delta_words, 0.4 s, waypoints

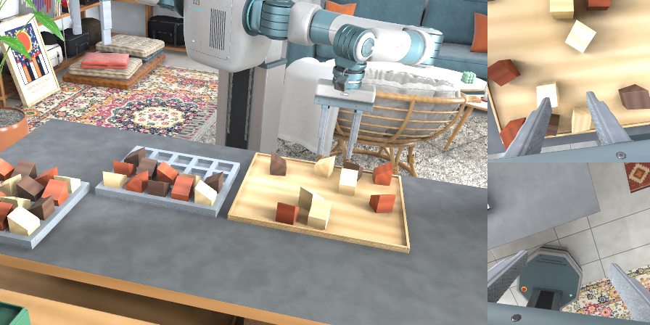R -408 362 1398, 0 100 0, -77 0 64, 128. L 253 507 1044, 0 100 0, -98 0 22, 56. Base. Camera 620, 3 47 88, 100 -7 0

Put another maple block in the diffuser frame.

R right 0 L right 43 down 25 near 5 tipaway 0 B500500500
